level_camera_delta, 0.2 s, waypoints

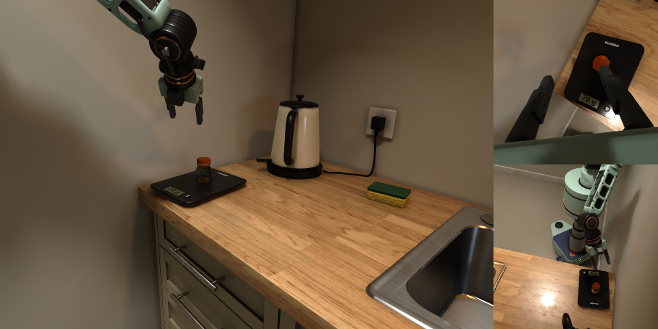R -148 141 805, -3 78 62, 97 17 -17, 60. Camera 338, 1 31 95, 100 -3 0

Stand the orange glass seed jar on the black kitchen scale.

R500501499500500500500
